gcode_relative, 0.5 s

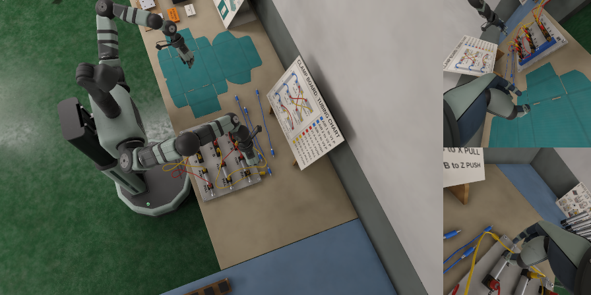R 563 -329 937, 12 14 -98, 7 -99 -13, 13, tips 13 22 104, 13 58 105, 5 36 62, -8 34 56. L 421 228 987, -1 0 -100, -45 89 0, 13, tips 12 -22 104, 13 -57 106, 6 -37 62, -8 -34 55. Base. Camera 324 -747 2408, 8 33 -94, 94 -33 -4

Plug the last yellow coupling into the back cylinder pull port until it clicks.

T1 G91 G1 X27.5 Y-50.8 Z-73.8 A-5.2 B-13.0 C-12.9 S12.6
T2 G91 G1 X0.4 Y-0.3 Z-0.1 A0.0 B0.0 C0.0 S12.6
